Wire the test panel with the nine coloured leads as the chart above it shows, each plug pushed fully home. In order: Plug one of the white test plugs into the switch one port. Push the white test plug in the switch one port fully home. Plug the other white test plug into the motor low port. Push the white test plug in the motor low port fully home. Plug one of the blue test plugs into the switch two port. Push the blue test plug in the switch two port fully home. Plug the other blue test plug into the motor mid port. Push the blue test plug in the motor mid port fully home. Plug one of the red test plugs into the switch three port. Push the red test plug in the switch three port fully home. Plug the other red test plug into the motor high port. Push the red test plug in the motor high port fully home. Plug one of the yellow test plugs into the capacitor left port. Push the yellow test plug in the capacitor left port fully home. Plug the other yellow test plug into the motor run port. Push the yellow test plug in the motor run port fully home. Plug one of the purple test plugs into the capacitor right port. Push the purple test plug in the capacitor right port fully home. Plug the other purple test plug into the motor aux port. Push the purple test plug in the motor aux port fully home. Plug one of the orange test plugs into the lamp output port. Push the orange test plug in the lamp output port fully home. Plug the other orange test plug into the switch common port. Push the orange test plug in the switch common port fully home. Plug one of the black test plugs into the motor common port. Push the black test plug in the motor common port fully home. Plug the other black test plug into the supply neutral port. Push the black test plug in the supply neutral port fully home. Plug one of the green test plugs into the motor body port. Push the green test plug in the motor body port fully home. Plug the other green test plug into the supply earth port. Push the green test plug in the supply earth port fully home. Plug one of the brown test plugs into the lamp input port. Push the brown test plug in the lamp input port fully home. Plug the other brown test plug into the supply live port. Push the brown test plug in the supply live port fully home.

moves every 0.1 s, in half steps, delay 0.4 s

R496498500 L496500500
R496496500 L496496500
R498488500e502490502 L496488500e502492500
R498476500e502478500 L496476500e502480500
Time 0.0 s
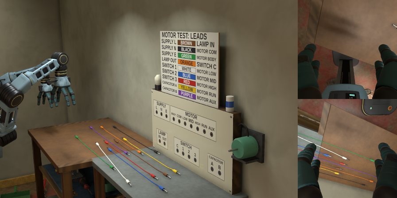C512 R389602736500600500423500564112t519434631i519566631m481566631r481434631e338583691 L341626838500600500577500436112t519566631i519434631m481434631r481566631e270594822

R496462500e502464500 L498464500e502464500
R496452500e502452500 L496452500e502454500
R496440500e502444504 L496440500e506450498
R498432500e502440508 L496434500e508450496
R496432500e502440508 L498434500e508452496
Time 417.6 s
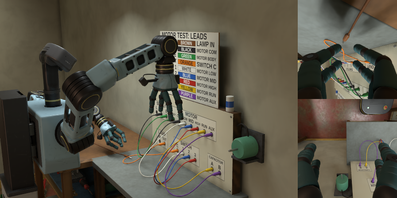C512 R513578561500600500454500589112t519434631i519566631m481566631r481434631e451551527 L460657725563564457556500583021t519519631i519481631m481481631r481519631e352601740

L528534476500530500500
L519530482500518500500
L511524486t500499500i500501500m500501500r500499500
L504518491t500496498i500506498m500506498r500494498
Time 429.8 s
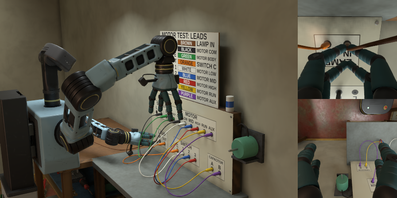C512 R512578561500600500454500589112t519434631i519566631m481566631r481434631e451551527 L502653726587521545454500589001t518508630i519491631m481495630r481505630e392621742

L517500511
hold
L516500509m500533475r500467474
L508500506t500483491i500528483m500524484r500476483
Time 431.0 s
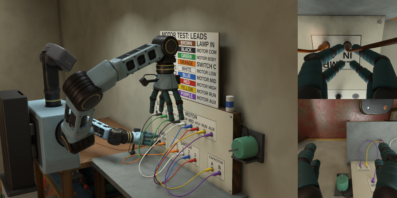C512 R513578561500600500454500589112t519434631i519566631m481566631r481434631e451551527 L504653728587521545454500589017t519517631i519484630m481485630r481515631e393621742

Lt500499500
L496498499
L492496497
L482492497499500502500
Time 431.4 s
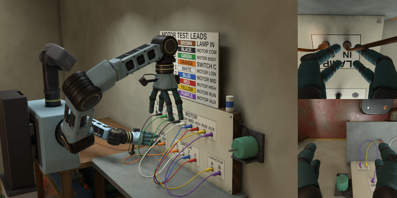C512 R513578561500600500454500589112t519434631i519566631m481566631r481434631e451551527 L504652728587521545454500589024t519520631i519480631m481481631r481519631e393621742

L472486497498502503500
L459478504496504509500
L448468516492504517500
L437460530489500522500
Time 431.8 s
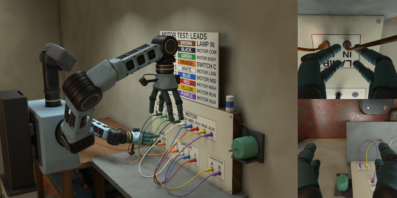C512 R513578561500600500454500589112t519434631i519566631m481566631r481434631e451551527 L503652727587521545454500589022t519519631i519481631m481481631r481519631e393621742

L428454545486492525500
L422450556483482525500
L416448564483472525500
L409452574482458524500
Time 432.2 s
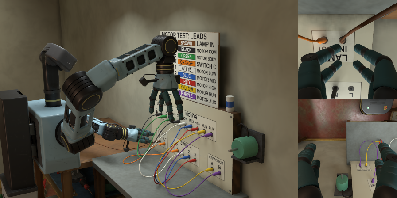C512 R513578561500600500454500589112t519434631i519566631m481566631r481434631e451551527 L496649729586528543455500590022t519519631i519481631m481481631r481519631e387617744

L404462583484446521500
L397472595484434518500
L393482604485424513500
L388490611484418511500
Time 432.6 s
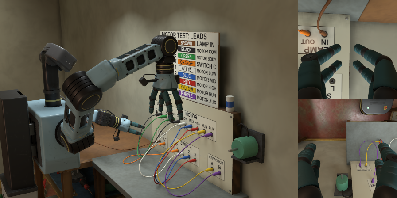C512 R513578561500600500454500589112t519434631i519566631m481566631r481434631e451551527 L483641738576543548446501584022t519519631i519481631m481481631r481519631e375609745

L387494612487414510500
L384502610488416509500
L383510607490418507500
L382520601492424504500
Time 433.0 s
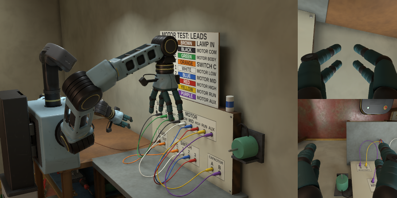C512 R513578561500600500454500589112t519434631i519566631m481566631r481434631e451551527 L466637754551555567420502559022t519519631i519481631m481481631r481519631e367604745

L382526596496428502500
L381532593497430500500
L381536590497432500500
L386538587497434500500
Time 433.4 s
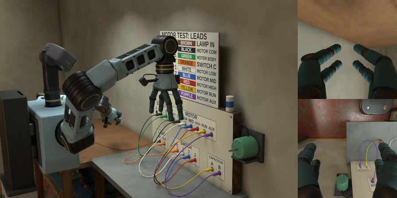C512 R513578561500600500454500589112t519434631i519566631m481566631r481434631e451551527 L447638773514562577402501517022t519519631i519481631m481481631r481519631e364603744

L395542581497438500500
L413546572499446502500
L434548557500454500500
L456544542500466500500
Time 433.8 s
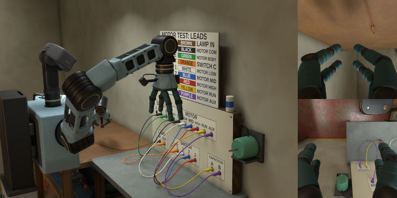C512 R513578561500600500454500589112t519434631i519566631m481566631r481434631e451551527 L427644788484564575402501479022t519519631i519481631m481481631r481519631e360602743

L472536527500476500500
L483524515e515502507
hold
hold
